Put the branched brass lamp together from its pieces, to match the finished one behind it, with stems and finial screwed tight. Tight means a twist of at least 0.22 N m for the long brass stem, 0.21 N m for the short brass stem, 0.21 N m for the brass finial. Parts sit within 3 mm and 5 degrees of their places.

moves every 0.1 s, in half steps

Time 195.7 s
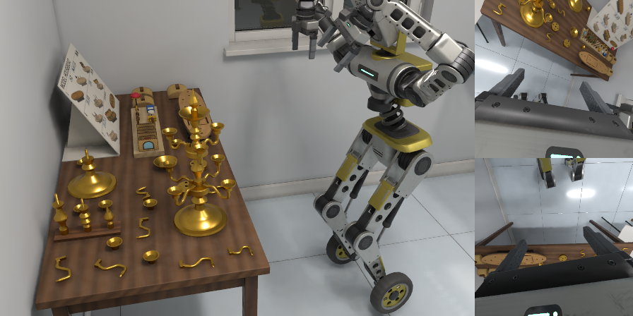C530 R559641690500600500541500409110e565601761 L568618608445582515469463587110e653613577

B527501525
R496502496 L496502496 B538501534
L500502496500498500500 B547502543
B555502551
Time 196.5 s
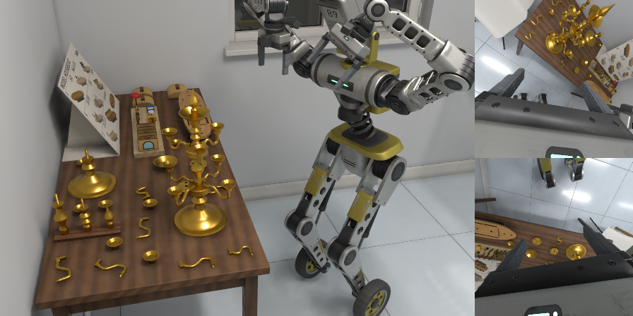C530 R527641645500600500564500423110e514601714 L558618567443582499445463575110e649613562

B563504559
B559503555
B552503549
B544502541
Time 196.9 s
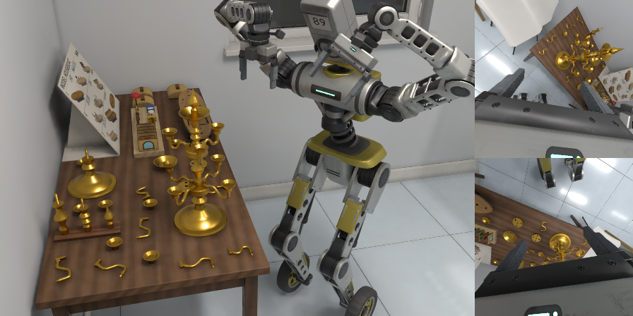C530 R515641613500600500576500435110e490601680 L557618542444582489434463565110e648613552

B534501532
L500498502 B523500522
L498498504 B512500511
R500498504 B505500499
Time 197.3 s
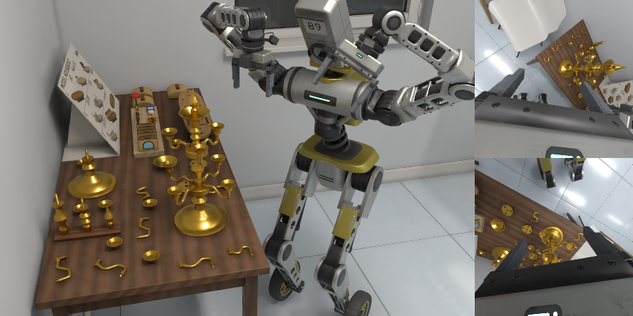C530 R511641599500600500580500441110e482601664 L558618531445582485429463560110e648613547

B507500487
R498500502 B515500474
L496502496 B525499462
R496502498 L494502497500502498500 B532498451
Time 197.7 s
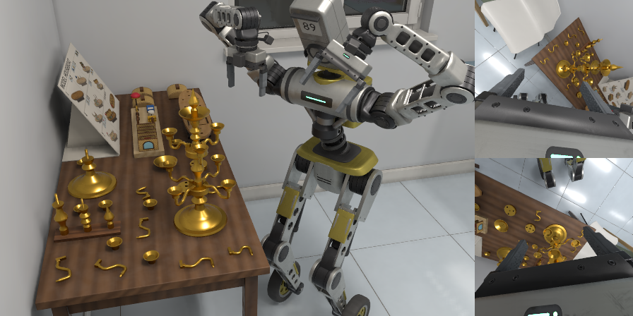C530 R505641600500600500576500435110e479601667 L547617529443582489434463565110e638613539

B538498441
B543498433
B546497428
L498502498 B548497425
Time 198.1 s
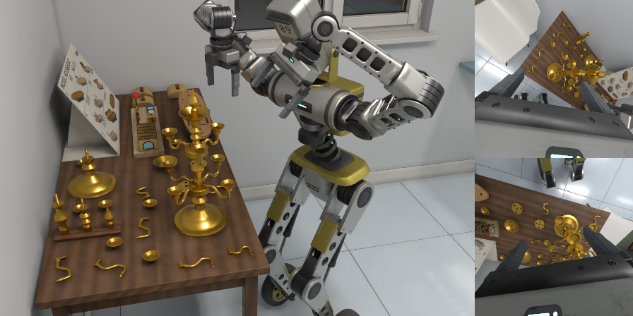C530 R485641603500600500562500422110e474601673 L513618525443582500448464577110e604613517

R498500502 B548496423
B548496423
B546497427
B542498432
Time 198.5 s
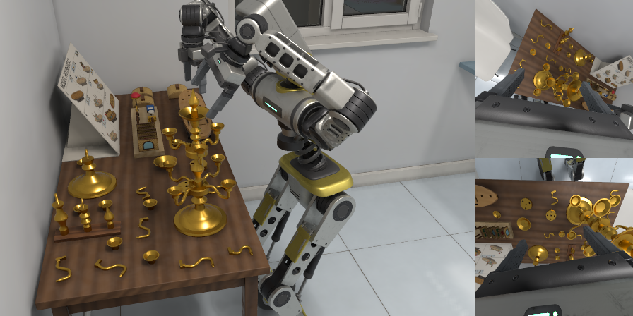C530 R464641612500600500543500410110e469601682 L473618529445582513467464587110e560613501

B538498440
B532498449
B525499459
R502500500 B518499471
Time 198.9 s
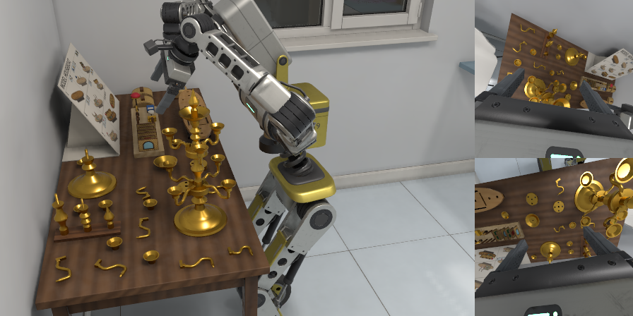C530 R451641620500600500528500404110e467601689 L447618537448582522481464591110e528613495

B510500484
R502500498 L504498498
hold
hold
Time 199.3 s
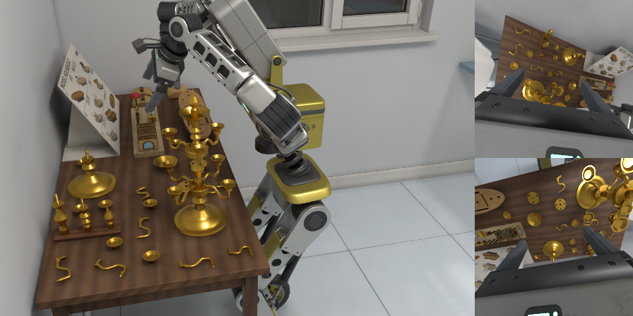C530 R449641622500600500525500403110e466601690 L443617539448582523484464592110e522613495

hold
hold
R481516506500502502460
R459534513502504504460
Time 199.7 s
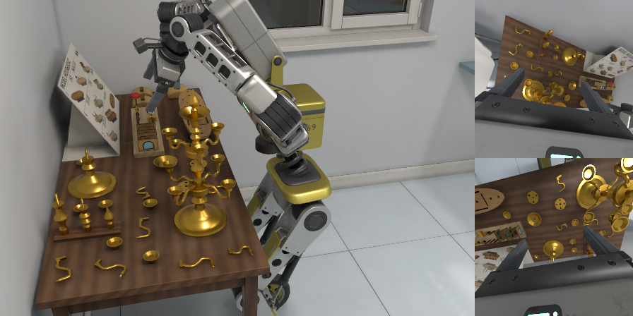C530 R448642622499600500525500403095e466602691 L443617539448582523484464592110e523613495

R438552521502508504466
R424562526503512508500e479524512
R417568529503516512500e481524510
R415568529504518514500e479524506
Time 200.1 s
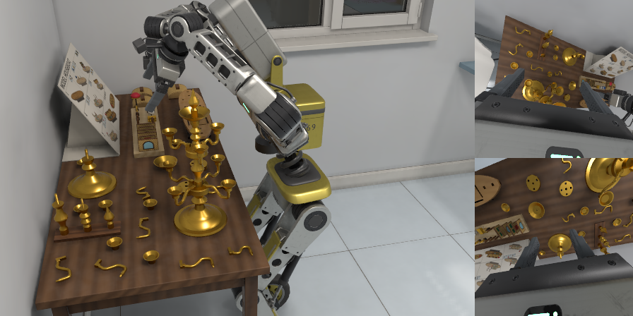C530 R432655627494600502516503401061e461607693 L443617539448582523484464592110e523613495

R413566530506518513500e478524502
R413566530506518513500e478524498
R414566527504518514500e477524496
R414566527502520516500e474526497
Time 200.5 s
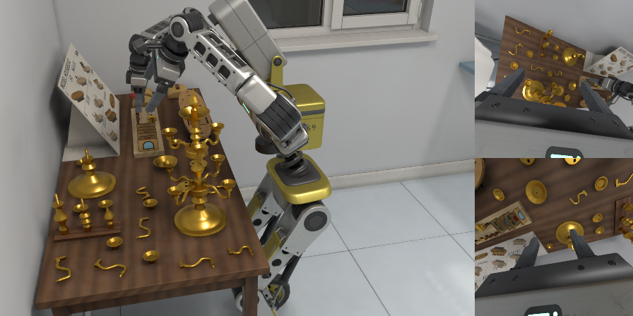C530 R414670633486599507503508400061e456612693 L443618539448582523484464592110e522613495

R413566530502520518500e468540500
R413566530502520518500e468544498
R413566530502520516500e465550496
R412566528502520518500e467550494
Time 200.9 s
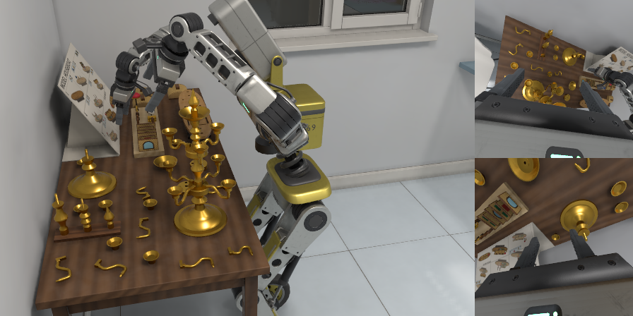C530 R397682639477597511489509401061e449621692 L443618539448582523484464592110e522613495

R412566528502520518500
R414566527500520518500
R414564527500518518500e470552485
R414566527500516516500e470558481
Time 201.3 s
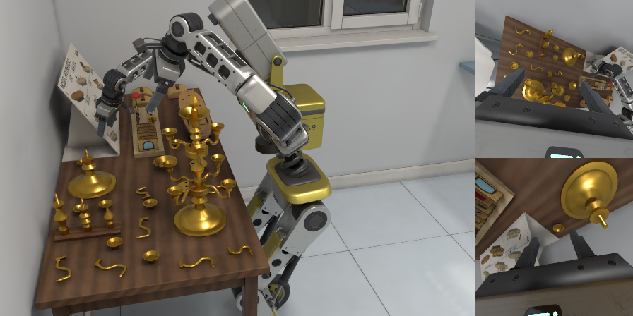C530 R377698646466593517472507404061e443632689 L443617539448582523484464592110e522613495

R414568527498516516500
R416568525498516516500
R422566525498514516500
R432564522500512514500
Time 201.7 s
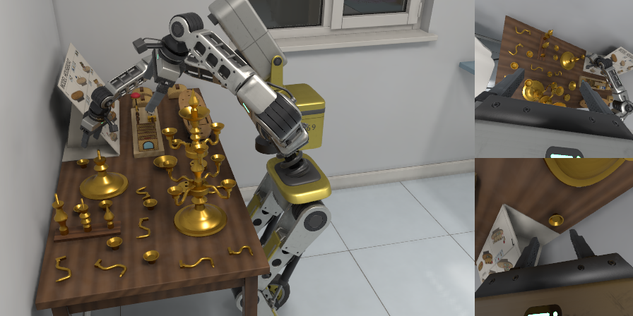C530 R359713652459589520461503408061e437643682 L443617539448582523484464592110e523613495

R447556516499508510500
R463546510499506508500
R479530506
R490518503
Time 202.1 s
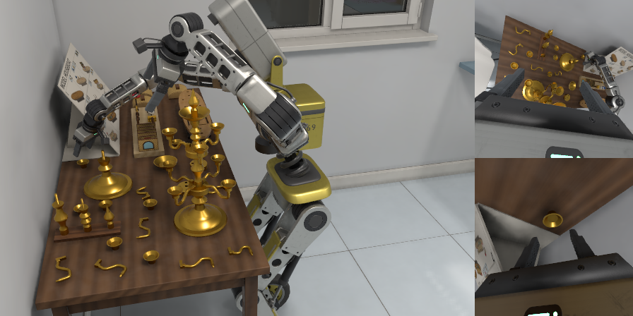C530 R351723655455587522456501410061e435652676 L443617539448582523484464592110e522613495

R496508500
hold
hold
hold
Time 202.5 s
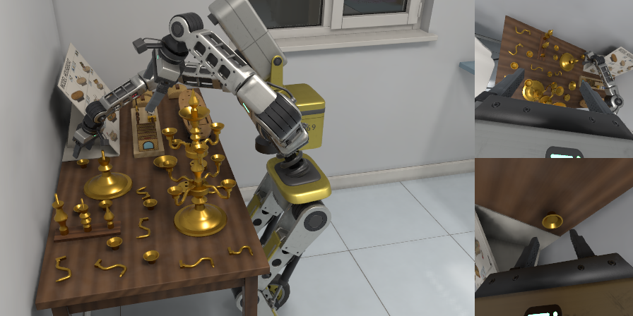C530 R351725655455587522456500410061e434652676 L443617539448582523484464592110e522613495

R498514498
R498528498
R496544498
R494548501
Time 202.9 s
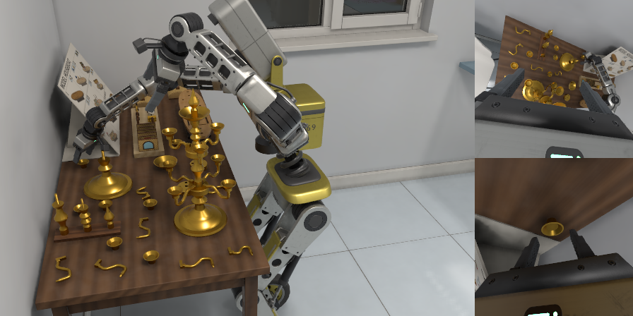C530 R350730655455587522456500410061e434656674 L443617539448582523484464592110e522613495

R494544503
R494532503
R496518502
R498506500
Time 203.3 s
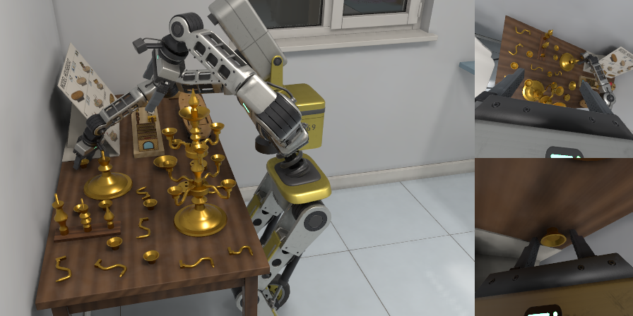C530 R349737655455587522456500410061e434661671 L443617539448582523484464592110e522613495

hold
hold
R500500500500500500460
R500500500500500500460
R500500500500500500460
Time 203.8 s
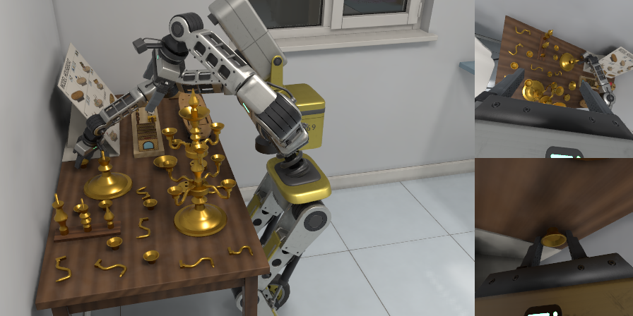C530 R349737655455587522456500410044e434662671 L443617539448582523484464592110e522613495

R500500500500500500490
R500500500500500500490
R500500500500500500490
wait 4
R506486499
R512472499
R518460496
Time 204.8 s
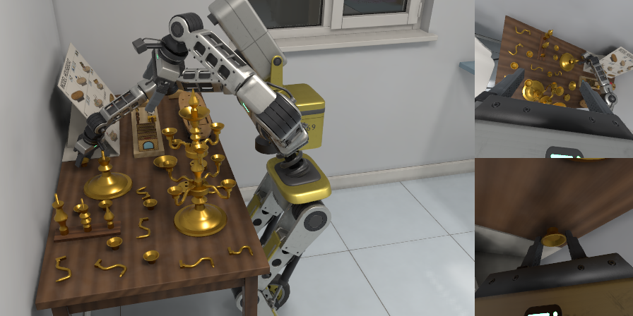C530 R350735655455587522456500410044e434659673 L443618539448582523484464592110e522613495

R525454493
R547450487e511456545
R568452482e516454553
R582462481e520458552
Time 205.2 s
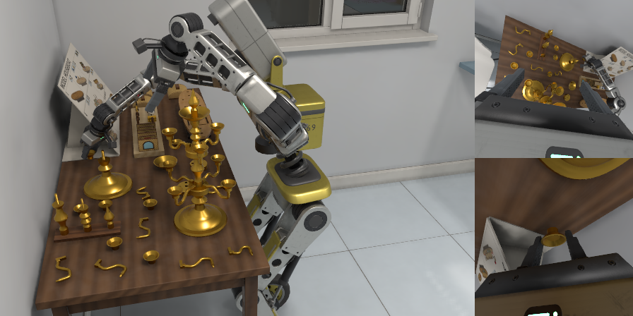C530 R357726653455586522456500410044e436649683 L443618539448582523484464592110e522613495

R590474478
R594488478
R594498478
R594510480
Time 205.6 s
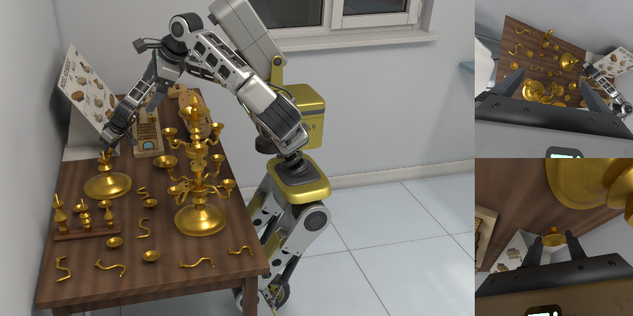C530 R379721648455586522456500410044e440643691 L443617539448582523484464592110e522613495

R592520480e506512519
R584528481e501524512
R572534482
R549534487
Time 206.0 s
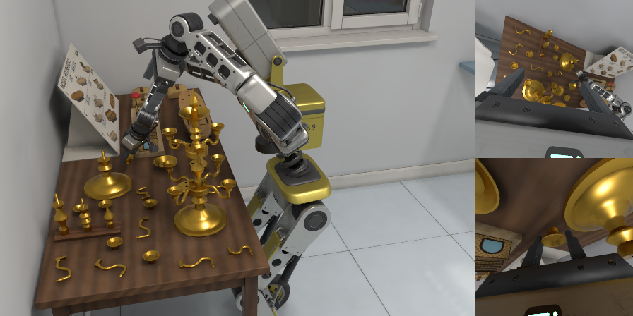C530 R395725644455586522456500410044e441647694 L443617539448582523484464592110e523613495

R529532493
R514536496
R506540497
R500534500
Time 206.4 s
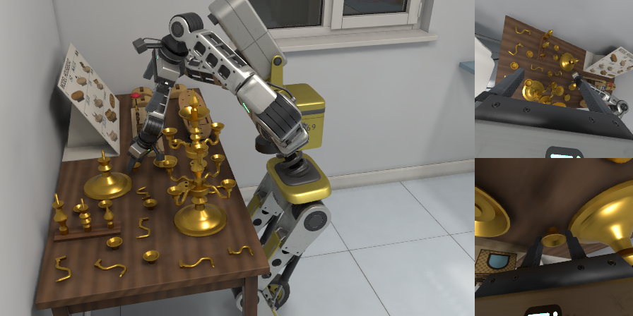C530 R401734643455587522456500410044e439651692 L443617539448582523484464592110e523613495

R500522500
R500510500
hold
R500500500
hold
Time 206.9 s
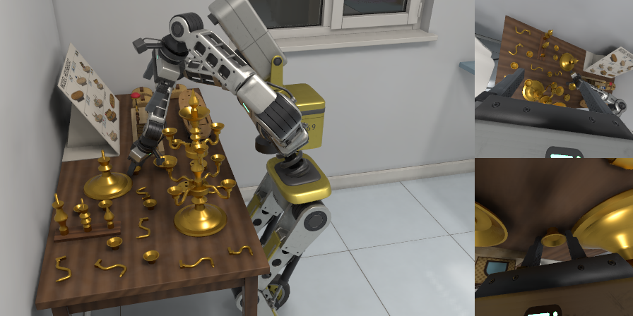C530 R401737643455587522456500410044e439652691 L443617539448582523484464592110e523613495

R500500500500500500540
R500500500500500500540
R500500500500500500526
hold
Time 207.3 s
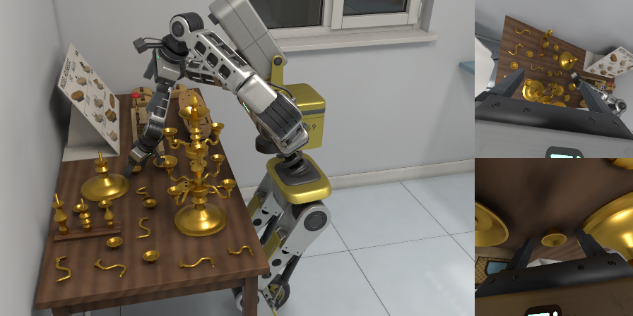C530 R401737643455587522456500410085e439652691 L443617539448582523484464592110e523613495

R500498500
R502488498
R508474495
R513462494498502498500
